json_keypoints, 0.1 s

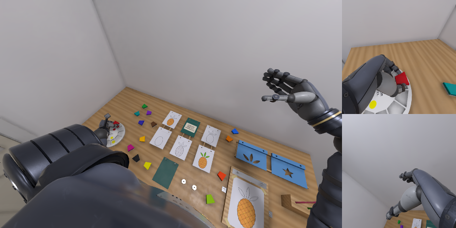R 512 -70 504, -4 100 -4, 99 5 15, 96, tips 15 -12 123, 21 106 124, 4 106 125, -13 107 122, -28 104 102. L 292 608 49, 64 5 -77, 8 -100 0, 17, tips 15 -23 124, 15 -66 126, 6 -45 63, -10 -42 56, -22 -42 51. Base. Camera 115 39 721, 53 32 -79, 51 -86 0
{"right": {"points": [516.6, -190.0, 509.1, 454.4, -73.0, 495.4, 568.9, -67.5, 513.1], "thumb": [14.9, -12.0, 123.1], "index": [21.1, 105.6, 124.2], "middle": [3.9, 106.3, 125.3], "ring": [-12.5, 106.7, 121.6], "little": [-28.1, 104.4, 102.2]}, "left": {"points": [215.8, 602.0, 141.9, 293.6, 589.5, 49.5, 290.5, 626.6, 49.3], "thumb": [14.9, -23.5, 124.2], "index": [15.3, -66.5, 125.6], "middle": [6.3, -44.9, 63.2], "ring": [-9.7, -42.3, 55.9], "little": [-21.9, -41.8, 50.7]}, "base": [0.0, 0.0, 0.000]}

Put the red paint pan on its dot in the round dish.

{"right": {"points": [516.4, -190.0, 509.3, 454.1, -73.0, 495.5, 568.6, -67.5, 513.3]}, "left": {"points": [216.5, 601.3, 140.5, 292.9, 596.3, 47.5, 291.0, 618.1, 47.3], "thumb": [16.1, -37.7, 121.3], "index": [17.0, -52.4, 121.8], "middle": [6.3, -44.9, 63.1], "ring": [-10.0, -41.8, 56.4], "little": [-21.6, -41.8, 50.7]}}
